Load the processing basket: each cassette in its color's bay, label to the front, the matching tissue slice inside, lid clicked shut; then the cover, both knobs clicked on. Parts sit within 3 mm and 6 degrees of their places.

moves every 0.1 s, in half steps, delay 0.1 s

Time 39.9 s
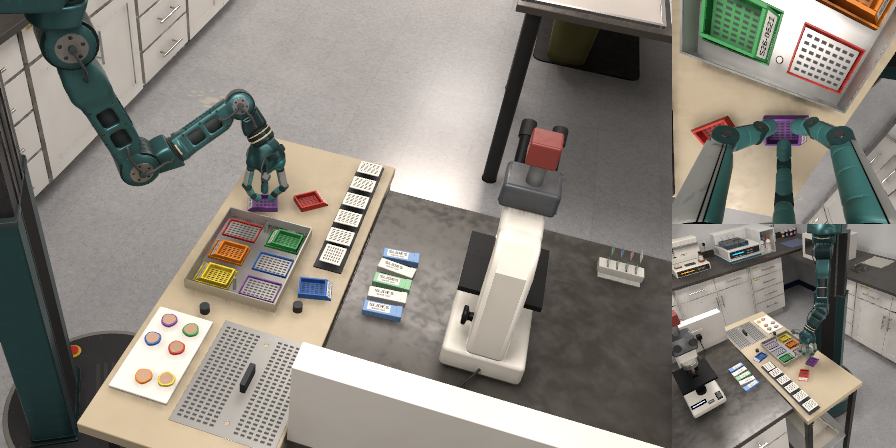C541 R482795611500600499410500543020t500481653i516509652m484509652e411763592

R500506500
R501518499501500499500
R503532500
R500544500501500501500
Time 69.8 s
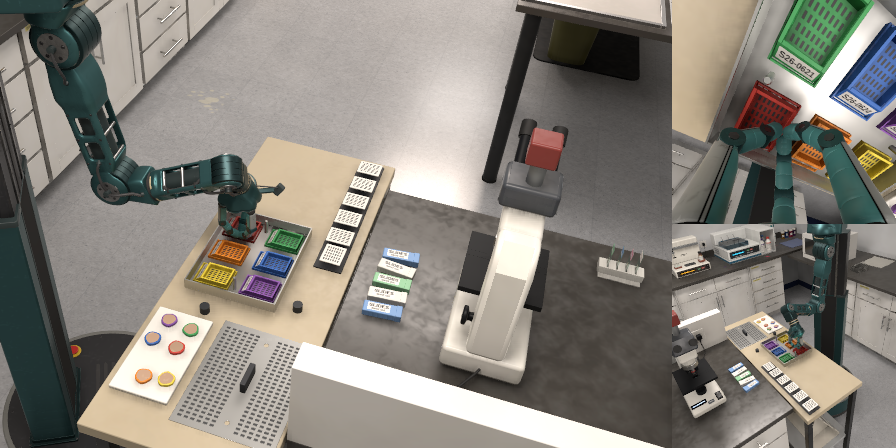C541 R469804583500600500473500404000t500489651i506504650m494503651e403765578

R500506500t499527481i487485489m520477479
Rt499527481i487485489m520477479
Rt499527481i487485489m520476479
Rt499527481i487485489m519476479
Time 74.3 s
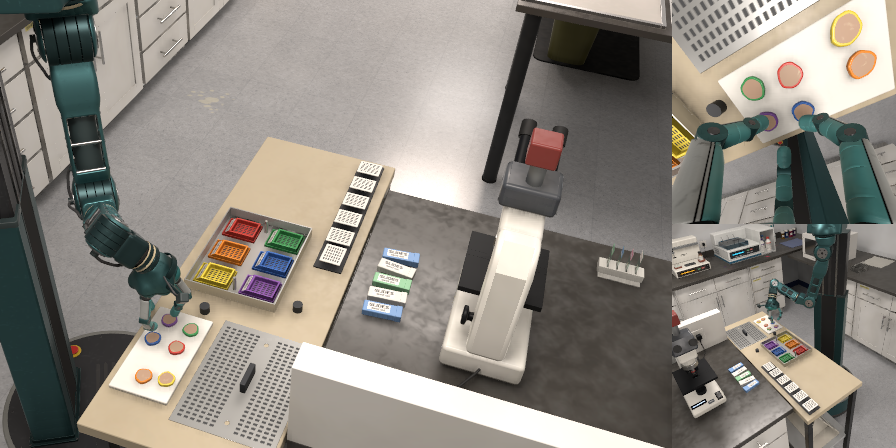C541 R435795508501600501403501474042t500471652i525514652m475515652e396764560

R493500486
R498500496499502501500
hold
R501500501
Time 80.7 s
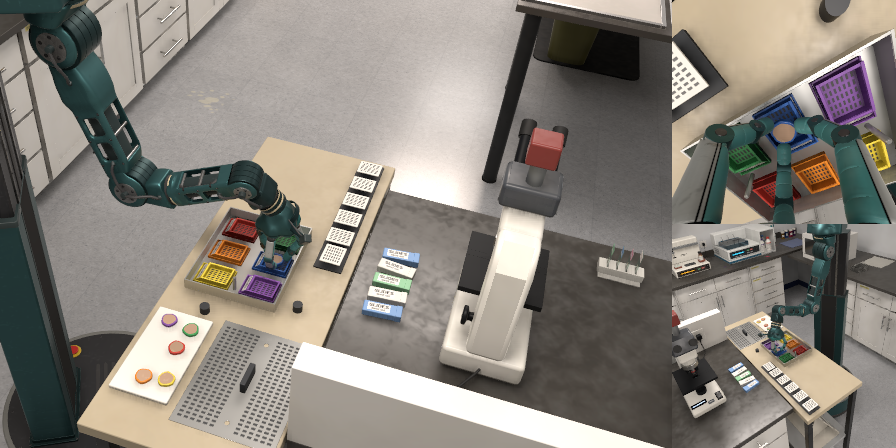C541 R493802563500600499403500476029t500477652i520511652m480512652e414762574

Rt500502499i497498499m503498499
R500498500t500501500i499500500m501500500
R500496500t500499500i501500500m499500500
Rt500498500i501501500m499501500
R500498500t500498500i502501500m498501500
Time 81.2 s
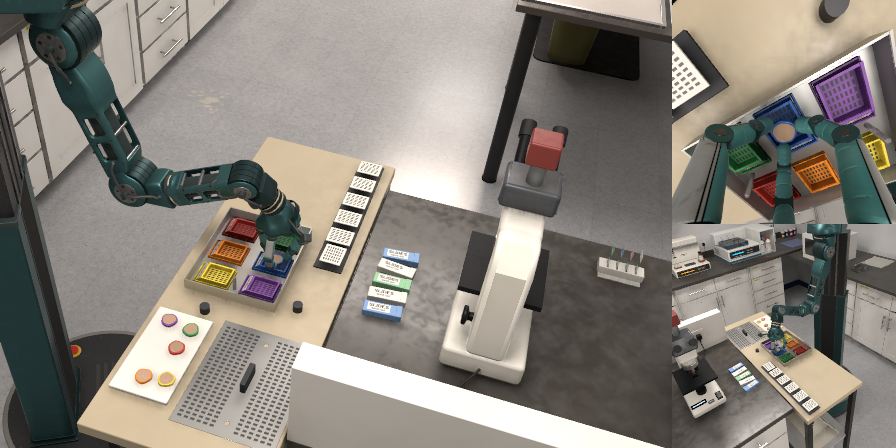C541 R493801563500600499403500476032t500476652i521512652m479512652e414762574

R500498500
Rt500498500
Ri501501500
hold
hold
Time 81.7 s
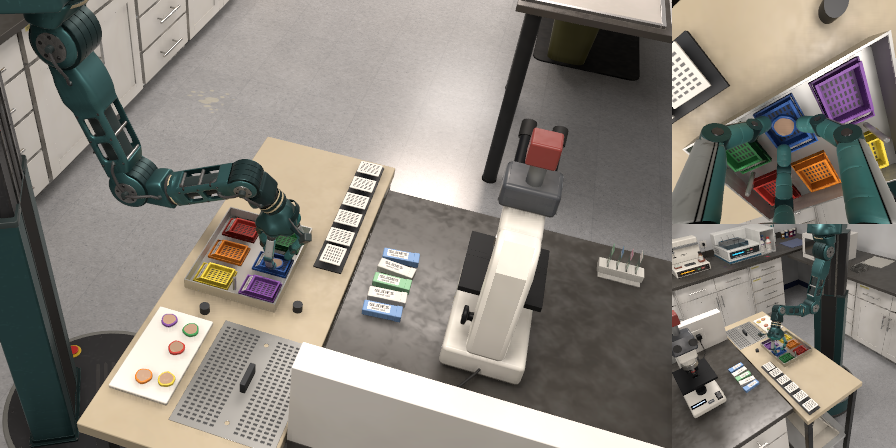C541 R493801563500600499403500476036t500473652i523513652m477513652e414762574

R496488496t500498500i502501500m498501500
R492474488i502501500
R481466467500502500500t500498500i502501500m498501500
R470464444500504500500
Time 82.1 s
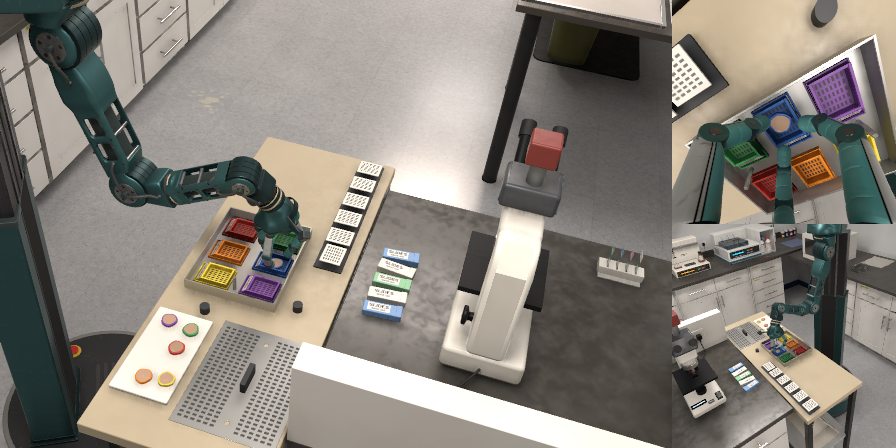C541 R491798561500600499403500476040t500471652i524514653m476514652e414762574

R457476425500506500500
R451490414501508501500
R448500411501508501500
R451500411500506500500
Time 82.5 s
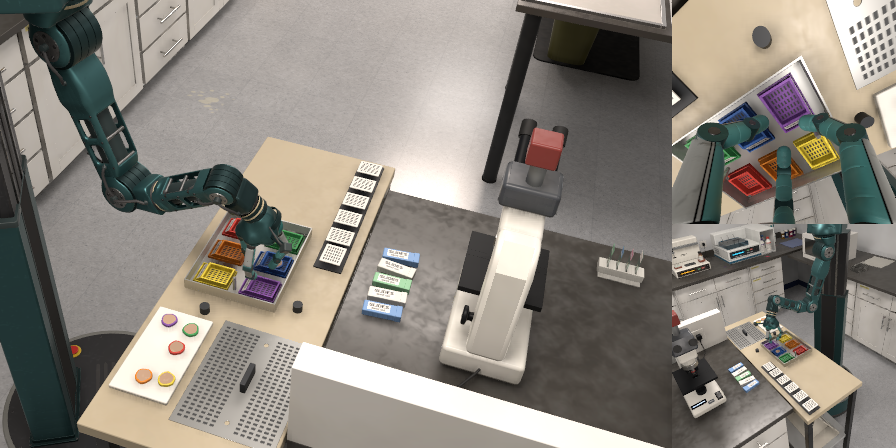C541 R482793545500600500402500481042t500471652i525515653m475514652e412763569

R451500411500506500500
R451500411499506501500
R449500410499508501500
R451500411499508501500
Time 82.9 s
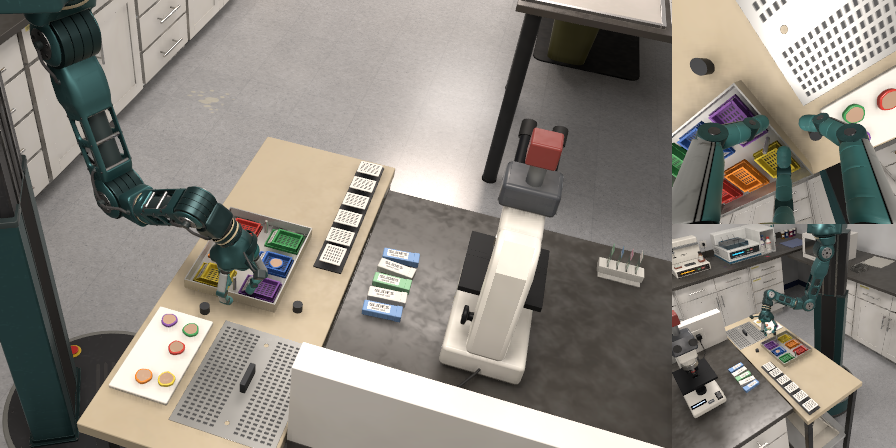C541 R472793526500600500401500485042t500471652i525515653m475514652e408762564

R451500411500506500500
R451500411500506500500
R449500410499506501500
R451500411499506501500
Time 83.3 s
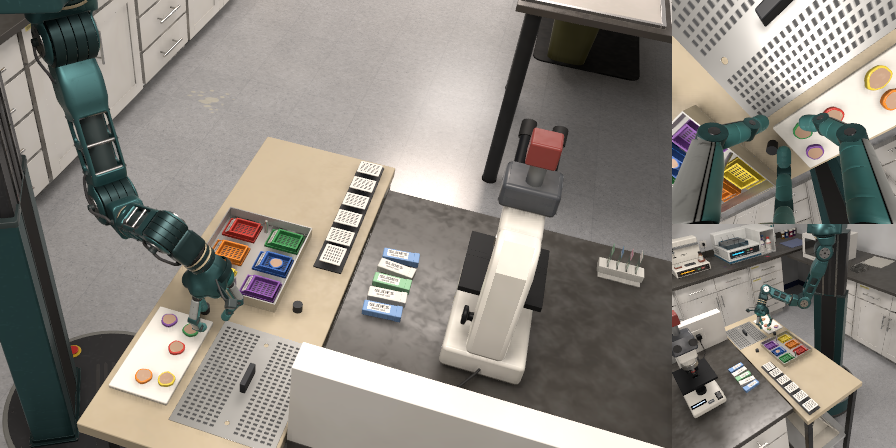C541 R461794507500600501400501490042t500471652i525515653m475514652e407761556

R451500411500508500500
R449500412500508500500
R452502418499506501500
R459506426499506501500
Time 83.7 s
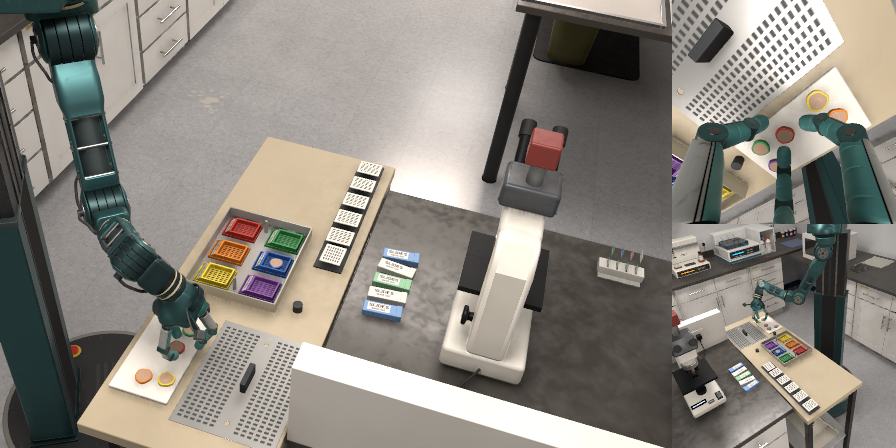C541 R450794488500600501400500495042t500471652i525515653m475514652e406757545

R471508448
R483508471
R494504489
hold
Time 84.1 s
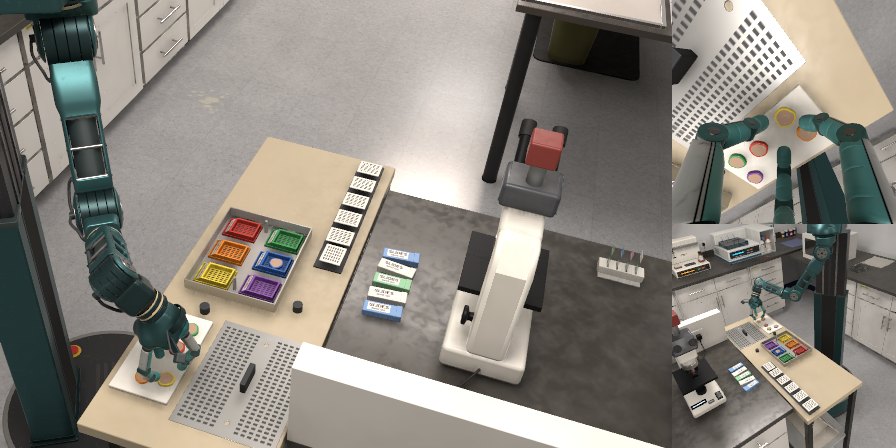C541 R445795478500600501400500497042t500471652i525515653m475514652e404753538

R500500500
hold
hold
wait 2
R501502501
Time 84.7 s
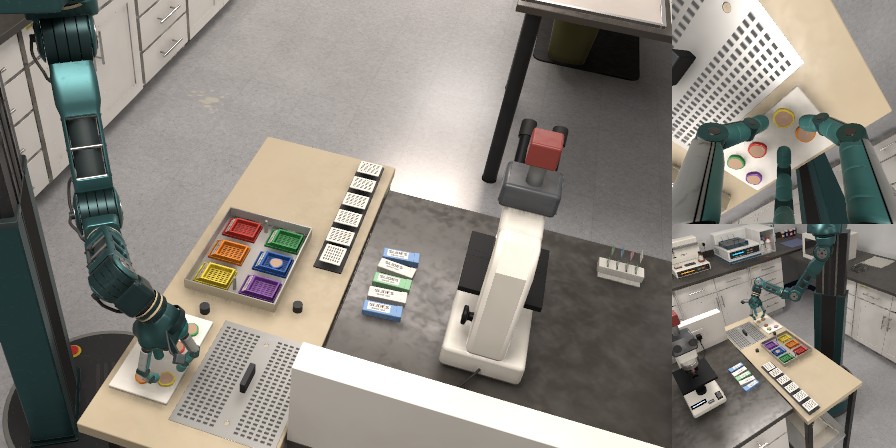C541 R445795478500600500400500497042t500471652i525515653m475514652e404753538

R501512501500502500500
R499524501
R499536501
R500542500
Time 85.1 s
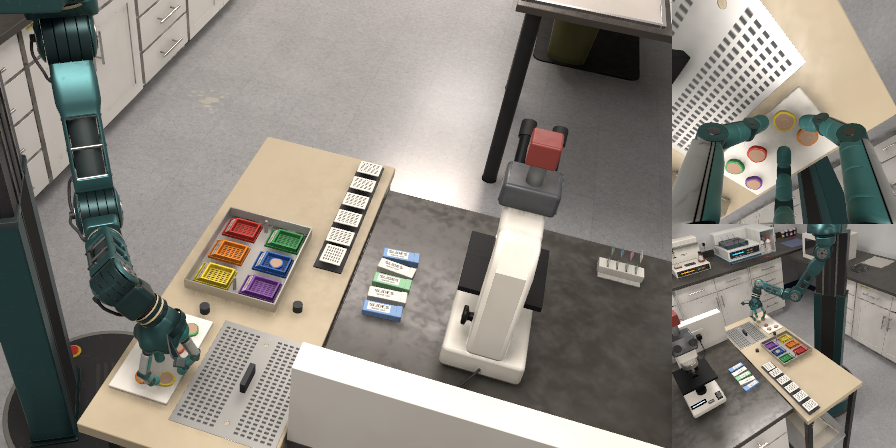C541 R445799478500600501400500498042t500471652i525515653m475514652e404754538

R500532500499500499500
R500518500
R500508500
hold
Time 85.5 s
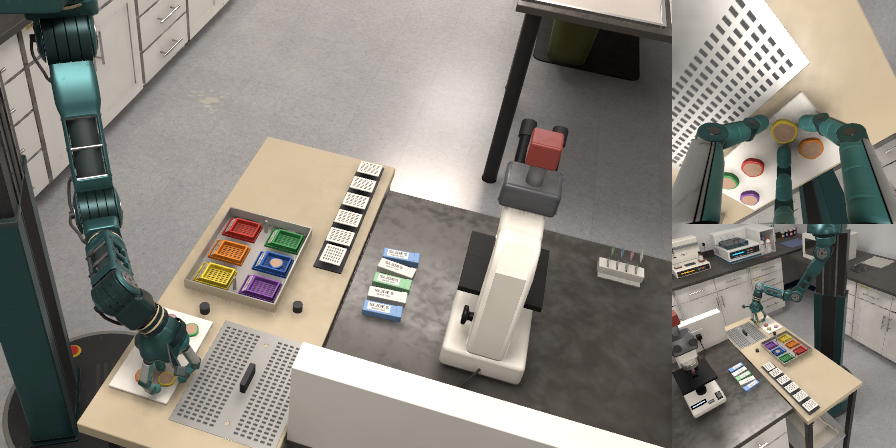C541 R445805478500600500400500498042t500471652i525514652m475514652e404755539

hold
Rt500503500i498499500m502499500
Rt500505500i496498500m504498500
hold
Rt500505500i496498500m504498500
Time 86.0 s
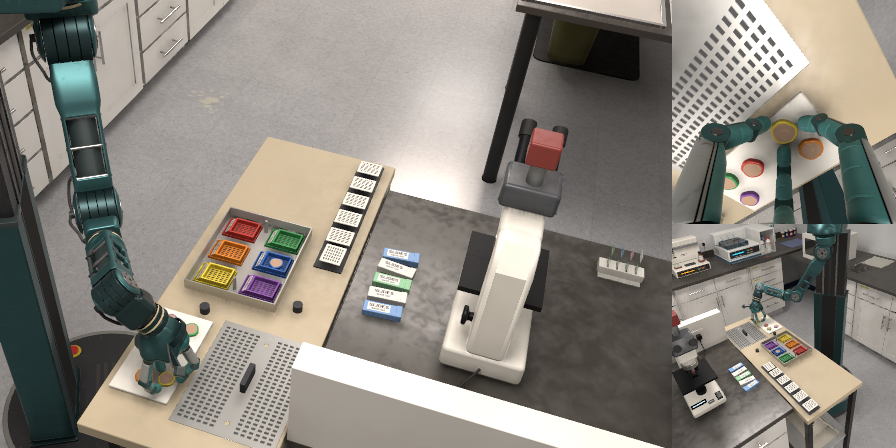C541 R445805478500600500400500498036t500474652i523513652m477513652e404755539

Rt500505500i496498500m504498500
Rt500502500i496498500
Ri499499499m501499499
Rt500505498i495497498m505497498
Rt500506497i493496497m507496497
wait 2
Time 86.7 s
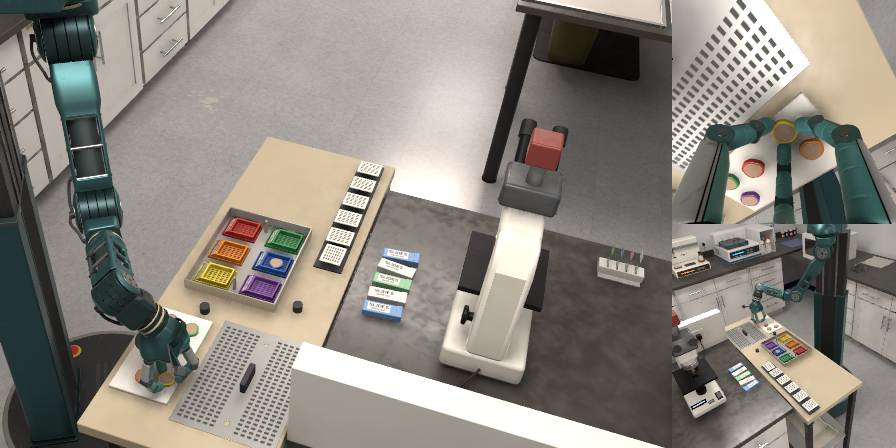C541 R445805478501600500400501498029t500478652i520512652m480512652e404755539

R499490504
R502476510
R507462528
R510458552
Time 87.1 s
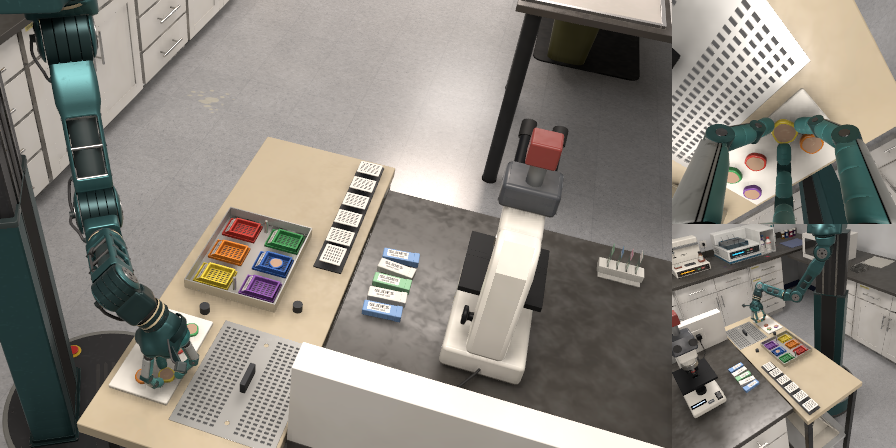C541 R445801480500600500400500498029t500478652i520512652m480512652e404755540

R516470576500498500500
R521486594
R522498602501498501500
R523500603501498501500
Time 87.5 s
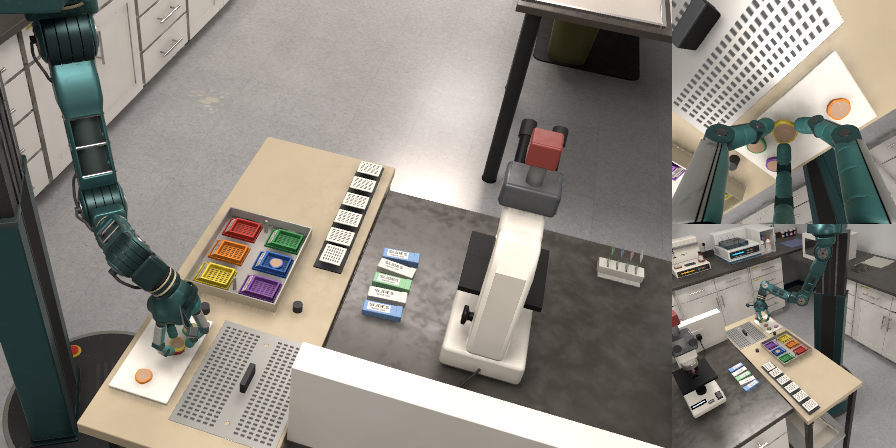C541 R449796496500600499400500497029t500478652i520512652m480512652e403760550

R523502601
R523500601501498499500
R522500602
R522500602500496500500
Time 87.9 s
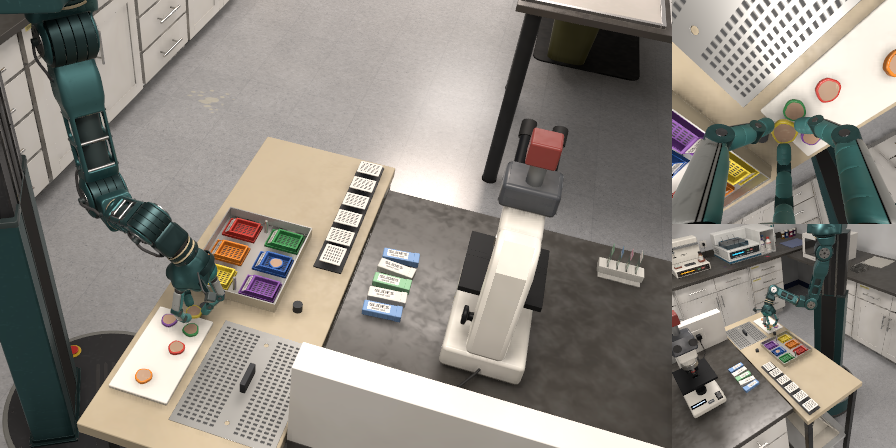C541 R454796518500600499400500496029t500478652i520512652m480512652e400764564

R523500601
R522500599
R521500594503498500500
R518502585
